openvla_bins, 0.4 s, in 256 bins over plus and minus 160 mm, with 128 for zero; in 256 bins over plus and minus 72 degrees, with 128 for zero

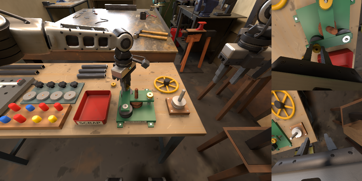R 323 -39 389, 0 70 72, 99 7 -7, 50. L -44 -20 501, 0 70 72, -47 63 -61, 27. Base. Head 0 46. Camera 1233, 0 -70 -72

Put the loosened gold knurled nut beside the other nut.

128 128 128 128 128 128 116 128 128 128 128 66 64 37 128 128 128 128 128
